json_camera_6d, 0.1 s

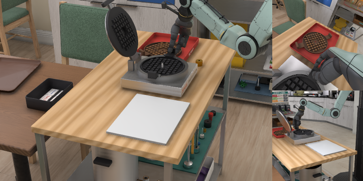R 162 -184 2057, -32 94 12, 24 -4 97, 14, tips 23 44 147, 30 77 149, 3 76 147, -13 49 80. Base. Camera 1785, -3 -88 -48
{"arm": {"position": [0.162, -0.184, 2.057], "rotation": [-0.915, -0.339, 0.218, 0.245, -0.039, 0.969], "gripper": 0.014, "thumb": [0.023, 0.044, 0.147], "index": [0.030, 0.077, 0.149], "middle": [0.003, 0.076, 0.147], "ring": [-0.013, 0.049, 0.080]}, "base": [0.000, 0.000, 0.000]}

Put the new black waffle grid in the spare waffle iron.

{"arm": {"position": [0.162, -0.199, 2.047], "rotation": [-0.915, -0.339, 0.219, 0.244, -0.035, 0.969], "gripper": 0.017, "thumb": [0.023, 0.042, 0.146], "index": [0.030, 0.080, 0.149], "middle": [0.002, 0.079, 0.147], "ring": [-0.013, 0.049, 0.079]}, "base": [0.000, 0.000, 0.000]}
